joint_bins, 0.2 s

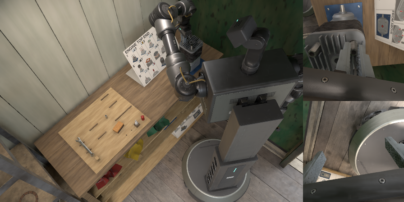R joints 17 28 -123 57 0 -25 -136, 106 -322 537, 0 0 -100, -97 26 0, 110. L joints 109 10 -127 79 -60 25 87, 605 151 1114, 0 0 -100, 95 31 0, 12. Torso joints 891. Base. Camera -557 420 2332, 52 0 -85, -15 -98 -9

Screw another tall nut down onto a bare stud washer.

128 128 128 127 128 129 128 255 129 127 125 128 131 130 42 21 129 128 128 128
